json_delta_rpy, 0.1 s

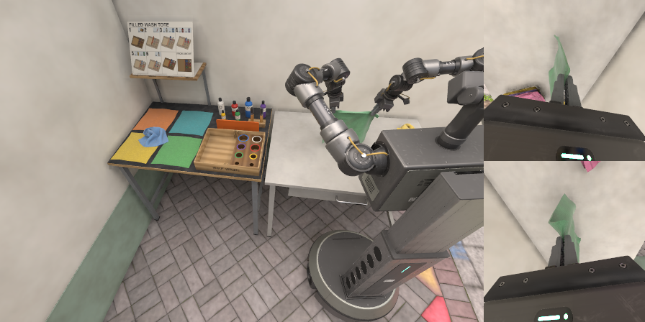R 537 -39 1055, 23 17 -96, -96 21 -20, 4. L 576 165 1055, 16 -24 -96, 96 -16 21, 4. Base. Camera -486 644 1855, 67 3 -74, -2 -100 -6

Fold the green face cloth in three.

{"right": {"position": {"x": 1.3, "y": -0.1, "z": -5.3}, "grip": 0.02}, "left": {"position": {"x": 1.5, "y": -0.3, "z": -5.3}, "grip": 0.03}}
